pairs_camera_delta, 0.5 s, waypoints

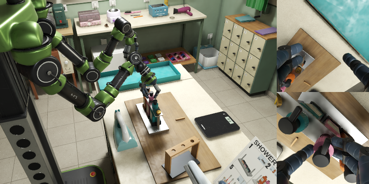R 75 21 1347, 16 83 54, -87 -14 48, 27, tips 0 -22 145, 12 22 146, -12 22 147. L -40 -236 1509, 4 81 59, 58 -50 64, 69, tips 0 44 146, 12 -43 147, -12 -43 147. Base. Camera 1006, -3 -80 -59

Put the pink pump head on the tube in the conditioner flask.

R: position x=+0 y=+8 z=+6 grip=-15 thumb thumb_x=+0 thumb_y=+5 thumb_z=-1 index index_x=+0 index_y=-3 index_z=-1 middle middle_x=+0 middle_y=-4 middle_z=-1 | L: position x=+0 y=+0 z=+0 grip=+1 thumb thumb_x=+0 thumb_y=+0 thumb_z=+0 index index_x=+0 index_y=+0 index_z=+0 middle middle_x=+0 middle_y=+0 middle_z=+0 | base forward=+0 left=+0 turn_left=+0.0
